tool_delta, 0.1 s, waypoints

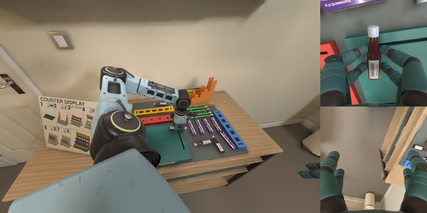R 389 300 38, 0 100 0, -45 0 89, 112, tips 19 -66 131, 19 66 131, -19 66 131, -19 -66 131. L 103 558 414, 0 100 0, 1 0 -100, 16, tips 19 16 130, 19 -16 130, -19 -19 131, -19 20 131. Base. Head 63 43. Camera 630, 0 68 73, 100 0 0

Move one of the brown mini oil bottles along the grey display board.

R500500500500500500500 L561566502499500500485t500486494i500522489m500527487r500472486 B500500500 E497500
